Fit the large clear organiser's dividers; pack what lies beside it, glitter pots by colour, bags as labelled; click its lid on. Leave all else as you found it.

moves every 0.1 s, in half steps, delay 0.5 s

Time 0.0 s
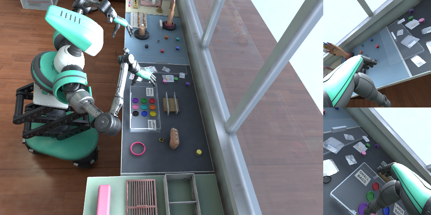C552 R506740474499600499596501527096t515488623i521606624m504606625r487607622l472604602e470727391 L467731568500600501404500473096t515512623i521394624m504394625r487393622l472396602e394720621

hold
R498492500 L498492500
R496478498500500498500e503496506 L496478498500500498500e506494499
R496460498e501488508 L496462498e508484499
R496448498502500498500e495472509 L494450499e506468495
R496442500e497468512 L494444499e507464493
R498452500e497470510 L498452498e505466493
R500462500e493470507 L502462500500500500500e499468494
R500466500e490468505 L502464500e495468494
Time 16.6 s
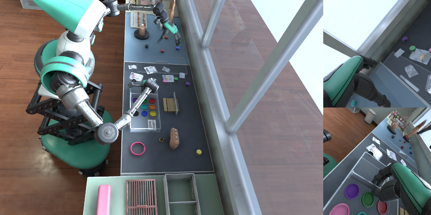C552 R510761471498600503495497600011t515534625i524560625m506560625r490541557l478541551e469728379 L544728563500600501403500525096t515512623i521394624m504394625r487393622l472396602e447704600

R516470495500520500500r500500502
R527478491500530500500r500500502l500499501
R535484491498534500500r500500502
R537488490498536500500
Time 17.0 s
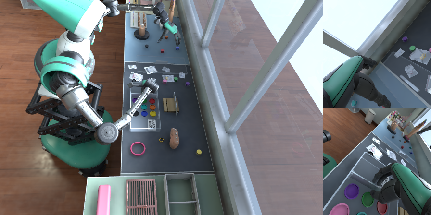C552 R511760471497600503495497600019t515530625i524564626m506564625r490540562l478539557e470727379 L544728563500600501403500525096t515512623i521394624m504394625r487393622l472396602e447704600

R539488490500538500500
R539490488500538500500
R539492488500538500500e504488496
R539492488498538500500
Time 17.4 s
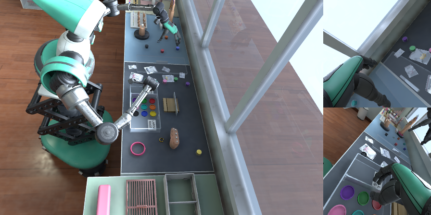C552 R514755470498600503508497600025t515527625i524567626m506567625r490540564l479540559e470725377 L544728563500600501403500525096t515512623i521394624m504394625r487393622l472396602e447704600

R541492488498538498500
R539494490498536500500
R539494490500536500500
R539494490500536498500
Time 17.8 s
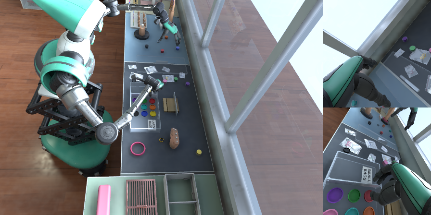C552 R523752468498600503538498592026t515527625i524567626m506567625r490540566l478539559e470723376 L544728563500600501403500525096t515512623i521394624m504394625r487393622l472396602e447704600

R539494488498538498500
R541494488498538500500
R541496488498538500500
R539496490498536500500
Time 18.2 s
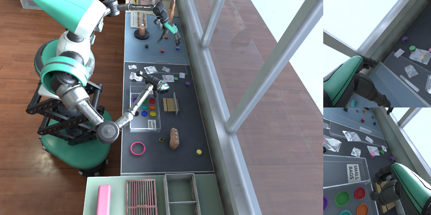C552 R531751466498600502559500580026t515527625i524567626m506567625r490540566l478539559e472722377 L544728563500600502403500525096t515512623i521394624m504394625r487393622l472396602e447704600

R539498490498536498500
R541498490500538498500
R541498488500538500500e516492521
R539500488498536500500
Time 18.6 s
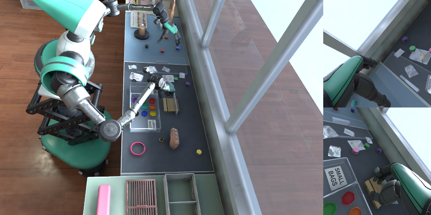C552 R539750463499600502579500561026t515527625i524567626m506567625r490540566l478539559e474722380 L544728563500600502403500525096t515512623i521394624m504394625r487393622l472396602e447704600

R539502488498536498500
R533508491498532498500
R522514494498522500500
R512516497500514500500
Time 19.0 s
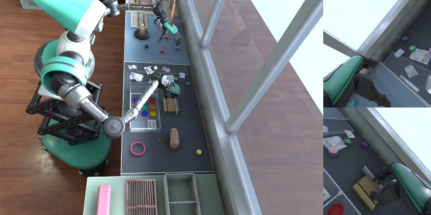C552 R548750461499600501593501536026t515527625i524567626m506567625r490540566l478539559e477722384 L544728563500600502403500525096t515512623i521394624m504394625r487393622l472396602e447704600

hold
hold
hold
R498516502500498500500t500505500i500495500m500495500
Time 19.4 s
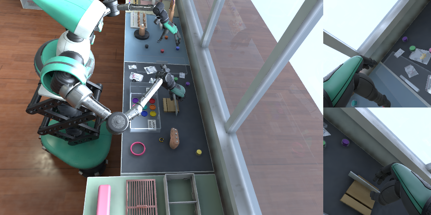C552 R556750458499600500599501511026t515527625i524567626m506567625r490540566l478539559e481721390 L544728563500600502403500525096t515512623i521394624m504394625r487393622l472396602e447704600

R499530506500496500500t501505499i500497499m500498499
R498536504t500503500i500498500m500498500
R500532502t500502500i500499500m500499500
R500520500t500505499i500497500m500497500r500500499l500501499
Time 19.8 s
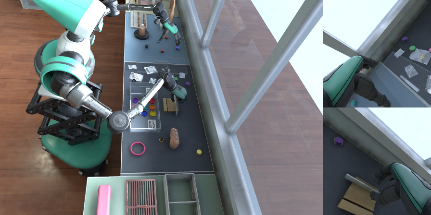C552 R558753458499600501600501505026t515527625i524567626m506567625r490540566l478539559e481721391 L544728563500600502403500525096t515512623i521394624m504394625r487393622l472396602e447704600

Rt500501500i500499500m500499500r500500501l501500500
Ri500499500m500499500
Rr500500501
Rt500501500i500497500m500498500
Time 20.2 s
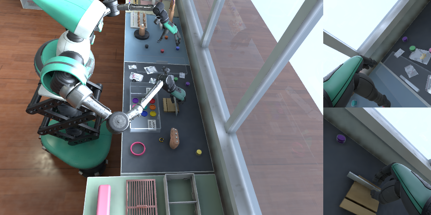C552 R558758459499600500600501506018t515531624i524564625m506564625r490540566l478539559e480723391 L544728563500600501403500525096t515512623i521394624m504394625r487393622l472396602e447704600

R500500500t500505500i500495500m500495500
Ri500495500
R498502500t500504500i500495500m500495500
Rt500504500i500495500m500495500
Rt500504500i500495500m500495500
